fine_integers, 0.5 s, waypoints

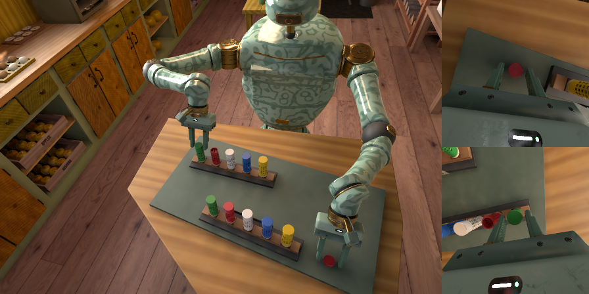R 515 -249 115, 33 -2 -94, -7 -100 0, 39. L 770 215 30, 50 -3 -87, -7 -100 0, 46. Base. Camera 1092 89 808, -62 -27 -74, -29 95 -11
51458,-24899,11515,30820,-1123,5265,3940,77012,21503,3028,30165,-1031,8033,4567,0,0,0

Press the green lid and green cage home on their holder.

52453,-24930,14016,31241,-1119,2719,3940,77038,21531,3012,30162,-1032,8024,4567,-6,-11,-2
